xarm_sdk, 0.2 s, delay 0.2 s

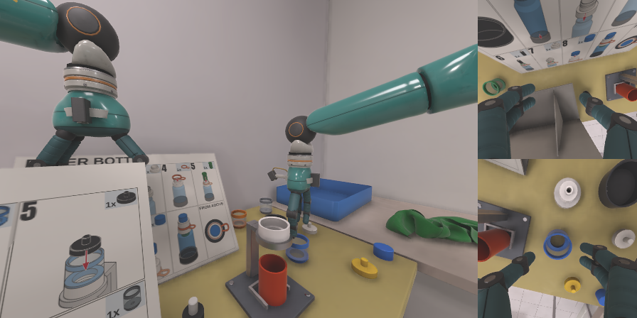R 567 -213 91, 0 1 -100, 76 -65 0, 69, tips 0 -43 146, 12 43 147, -12 42 147. L 471 172 215, -1 -1 -100, 21 -98 1, 68, tips 0 43 145, 12 -42 147, -12 -42 147. Base. Camera 197 -12 282, 99 -13 -7, -13 -99 0
right.set_servo_cartesian([567.2, -212.5, 90.6, -179.9, -0.3, 49.1])
right.set_gripper_position(462)
right.move_thumb(0.0, -43.2, 145.5)
right.move_index(11.5, 42.5, 146.7)
right.move_middle(-11.5, 42.4, 146.8)
left.set_servo_cartesian([470.9, 172.3, 214.5, 179.3, 0.5, 12.1])
left.set_gripper_position(456)
left.move_thumb(0.0, 42.7, 145.2)
left.move_index(11.5, -42.0, 146.6)
left.move_middle(-11.5, -42.1, 146.7)
base.move(0.0, 0.0, 0.0)

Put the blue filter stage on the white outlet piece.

right.set_servo_cartesian([567.1, -212.5, 90.6, -179.9, -0.3, 49.1])
right.set_gripper_position(468)
right.move_thumb(0.0, -43.6, 145.5)
right.move_index(11.5, 42.9, 147.0)
right.move_middle(-11.5, 42.8, 147.1)
left.set_servo_cartesian([445.0, 269.0, 212.2, 179.2, 0.8, 26.3])
left.set_gripper_position(462)
left.move_thumb(0.0, 42.9, 145.2)
left.move_index(11.5, -42.2, 146.6)
left.move_middle(-11.5, -42.9, 146.7)
base.move(-0.1, 0.1, 0.0)
